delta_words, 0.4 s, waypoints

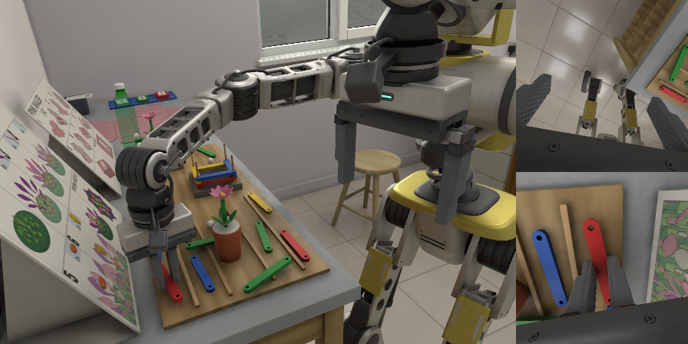R -186 433 503, 0 100 0, -84 0 -53, 14. L 128 203 357, 0 100 0, -62 0 78, 110. Base. Camera 1355, -3 43 90, 100 7 0

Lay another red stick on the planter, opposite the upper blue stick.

R right 6 up 45 away 89 cw 21 close 4 L away 1 B500500500
